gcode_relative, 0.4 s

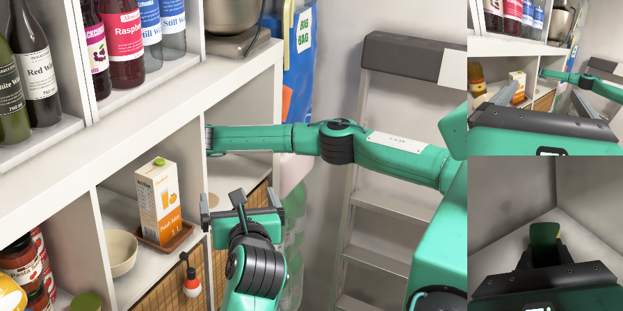R 974 -315 42, 74 -36 -56, -45 -89 -1, 43. L 470 139 328, 64 -77 -7, -77 -64 0, 110. Camera 30 825 914, 47 -72 -52, -84 -53 -2

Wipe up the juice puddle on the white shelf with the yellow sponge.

T1 G91 G1 X-65.7 Y19.9 Z3.1 A0.5 B-0.1 C11.3 S41.2
T2 G91 G1 X-0.5 Y-0.3 Z0.2
